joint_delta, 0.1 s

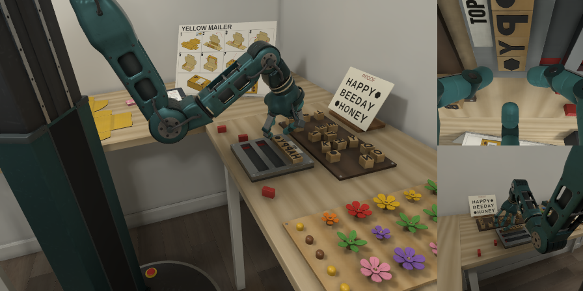R joints -23 12 111 2 -89 -144, 424 219 905, -17 37 -91, -98 4 20, 38, tips 0 -28 152, 24 14 152, -23 14 152. Torso joints 708. Base. Camera 434 -594 1317, -19 85 -49, 98 17 -9

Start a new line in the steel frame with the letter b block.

R465541463480496529501t500500500i499500500m500500500 B500500500
